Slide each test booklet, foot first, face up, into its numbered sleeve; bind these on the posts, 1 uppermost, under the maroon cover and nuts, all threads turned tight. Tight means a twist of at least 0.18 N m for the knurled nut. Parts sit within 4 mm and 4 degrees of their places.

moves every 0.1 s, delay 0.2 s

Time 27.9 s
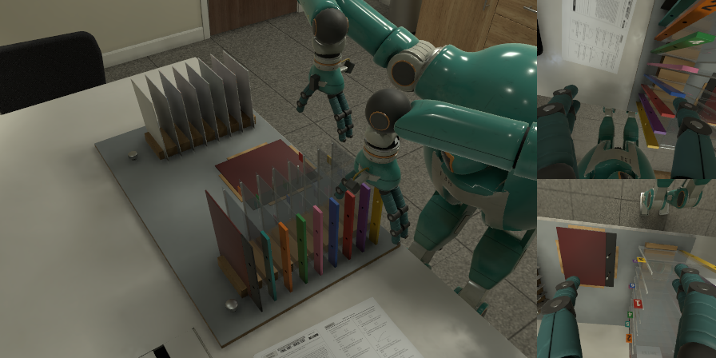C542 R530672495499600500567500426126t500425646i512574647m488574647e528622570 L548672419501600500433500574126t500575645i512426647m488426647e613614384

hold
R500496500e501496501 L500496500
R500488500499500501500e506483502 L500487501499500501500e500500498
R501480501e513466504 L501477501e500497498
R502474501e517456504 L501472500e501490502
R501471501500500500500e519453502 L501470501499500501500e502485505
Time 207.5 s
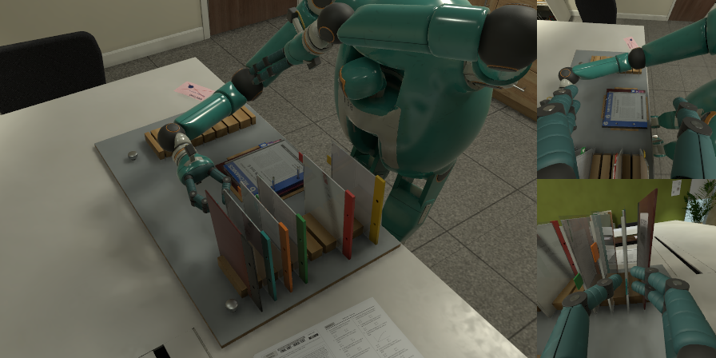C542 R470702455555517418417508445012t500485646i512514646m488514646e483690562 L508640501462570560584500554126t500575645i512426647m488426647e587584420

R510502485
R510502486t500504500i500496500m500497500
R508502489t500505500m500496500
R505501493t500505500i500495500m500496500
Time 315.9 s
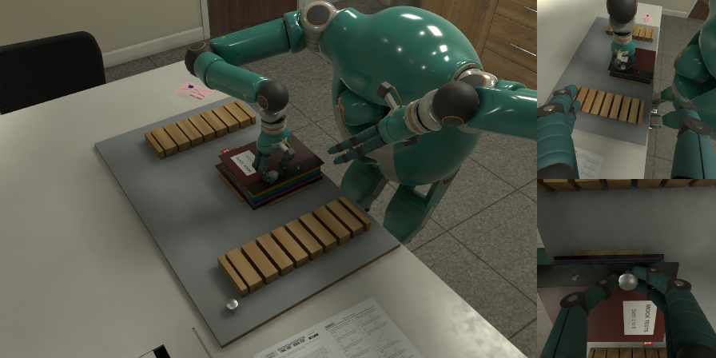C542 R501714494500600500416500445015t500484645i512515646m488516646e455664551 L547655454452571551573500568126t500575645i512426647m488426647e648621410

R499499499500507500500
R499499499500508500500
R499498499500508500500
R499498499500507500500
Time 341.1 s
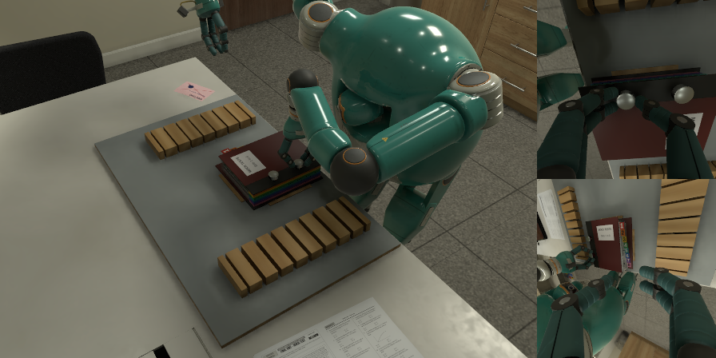C542 R465663568527587458453550573035t500473645i512525646m488526646e509615636 L518712503500600500414500449021t500519646i512481646m488481646e540659433

L500500500500489500500t500494498i500503499m500504499
Lt500483493i500511495m500512495
Lt500482493i500512495m500513494
L499500500500504500500t500480491i500514494m500515493
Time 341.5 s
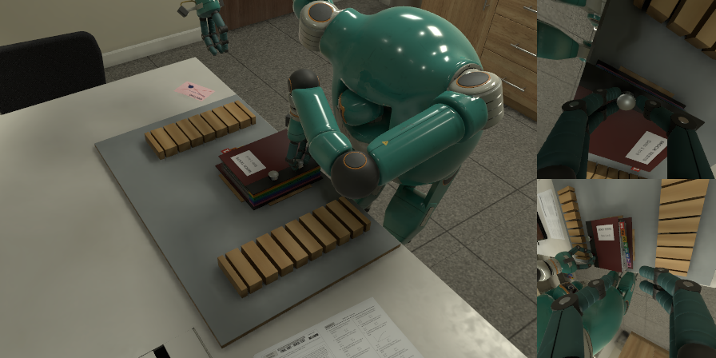C542 R465663568527587458453550573035t500473645i512525646m488526646e509615636 L519712503500600500448500415020t500521645i512485646m488483647e541661433

L499500500500523500500t500481492
L500499499500544500500m500516494
L500499499500553500500t500479491i500516494m500518493
L500500500500554501500t500481492i500514495m500516494
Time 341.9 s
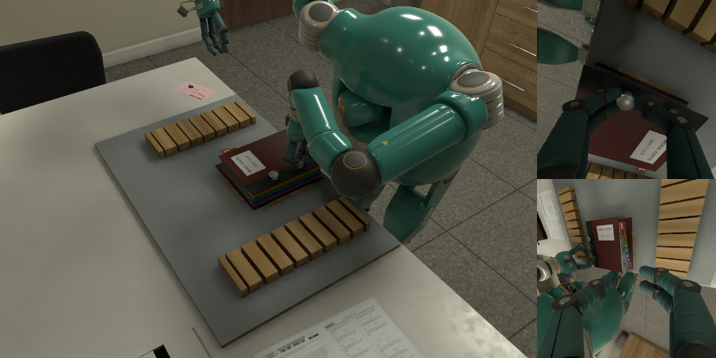C542 R465663568527587458453550573035t500473645i512525646m488526646e509615636 L519712503500600500436500423016t500518644i512486645m488484646e541661433

L500500499500555501500t500479490i500516493m500518492
R500500500 L500500499500555500500t500481492i500513495m500516494
L500500499499555500500t500480491i500514494m500517493
L500500499500555501500t500477489i500516493m500519492
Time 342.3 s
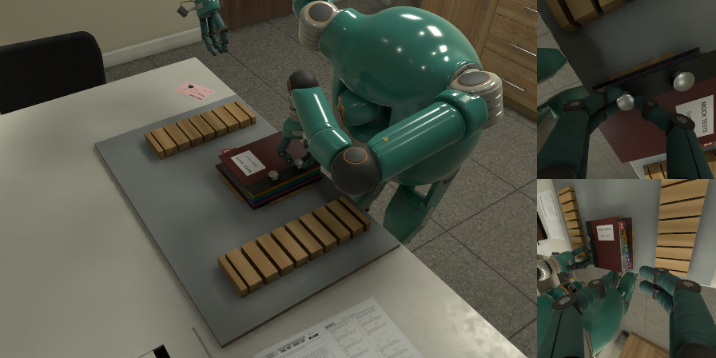C542 R465663568527587458453550573035t500473645i512525646m488526646e509615636 L518712503500600500400500494016t500518645i512486646m488484646e541658432

L500500499500555501500t500474487i500518492m500521491
L500500499500554501500t500473486i500519491m500522490
L500500499499554500500
L500499499499555500500
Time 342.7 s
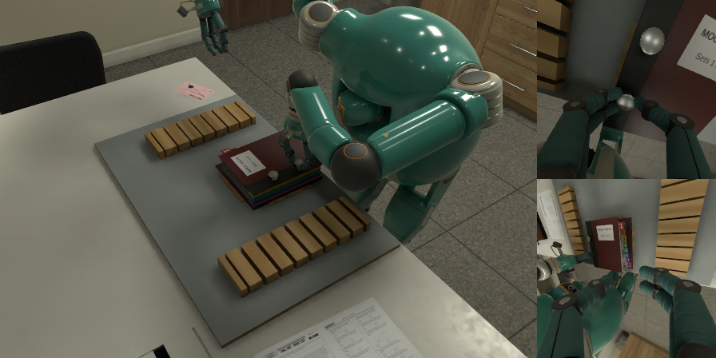C542 R465663568527587458453550573035t500473645i512525646m488526646e509615636 L518712504500600500429500570015t500518645i512487645m488484646e540656432

L500500498500555501500
L500500498500555501500
L500499498500554501500
L500500498500554500500
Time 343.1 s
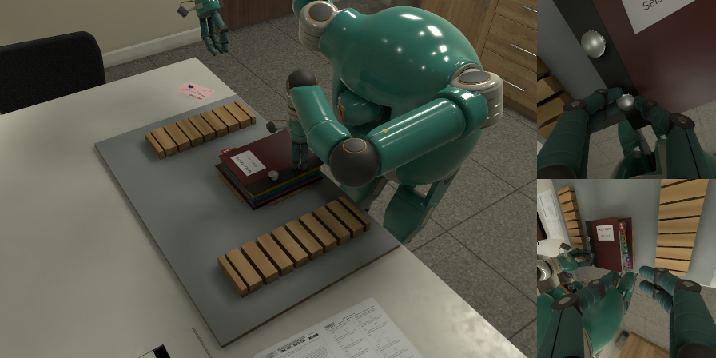C542 R465663568527587458453550573035t500473645i512525646m488526646e509615636 L518712504500600500504500600015t500518645i512487645m488485646e540654432

L499500498499555500500
L499499498499555501500
L499500498500554501500
L499500498500554501500t500479490i500514494m500516493
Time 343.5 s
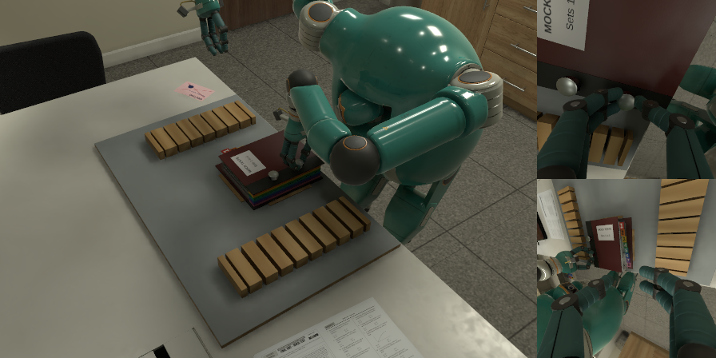C542 R465663568527587458453550573035t500473645i512525646m488526646e509615636 L518712504500600500577500564015t500518645i512487645m488485646e539652433

L499499498500555501500t500493497i500505498m500506498
L499500498500555501500t500501500i500499500m500499500
L499500498499555501500t500502500i500498500m500498500
L499500498499547500500t500502500i500497500m500497500
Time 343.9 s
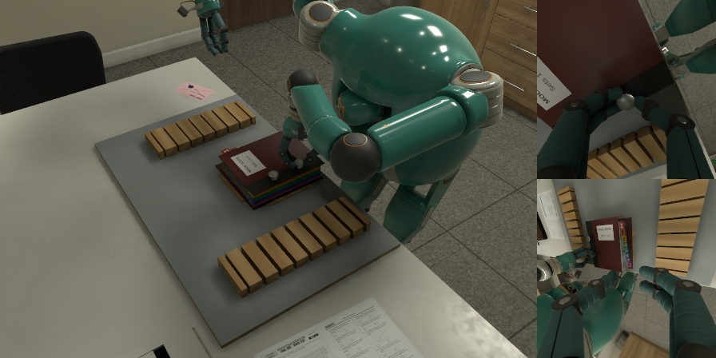C542 R465663568527587458453550573035t500473645i512525646m488526646e509615636 L519712504500600500599500487016t500519645i512487645m488484646e539650433

L500500499500508500500t500502500i500498500m500497500
L500500500500467500500
L500500500500449499500e500500500
L500500500500446499500t500499500m500499500
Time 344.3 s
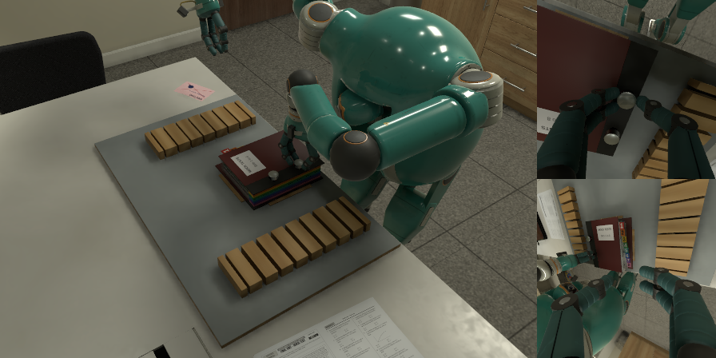C542 R465663568527587458453550573035t500473645i512525646m488526646e509615636 L518712504500600500579500439023t500522645i512483646m488482646e539649432

L500500500500446500500
L500500500500445500500t500499500i500497500m500498500
L499500500500445500500t500501500
L499500500500445500500i500497500
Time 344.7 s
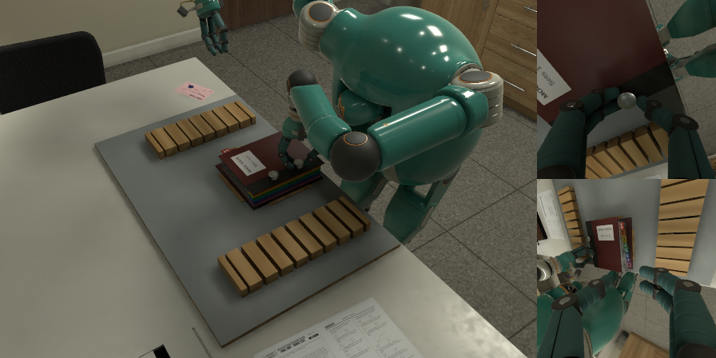C542 R465663568527587458453550573035t500473645i512525646m488526646e509615636 L518712504500600500599500513024t500522645i512483646m488480646e539650433

L500500500500446500500
L500500500500446499500
L500500500501445499500t500499500
L500500500500445500500
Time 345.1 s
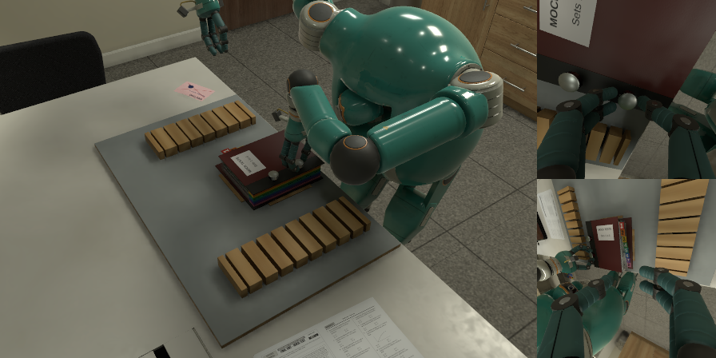C542 R465663568527587458453550573035t500473645i512525646m488526646e509615636 L518712504500600500557500582027t500523645i512479646m488479646e540652433

L500500500500445500500
L500500500500446500500e500502500
L500500500500446499500t500501500
L500500500500445499500i500499500m500499500
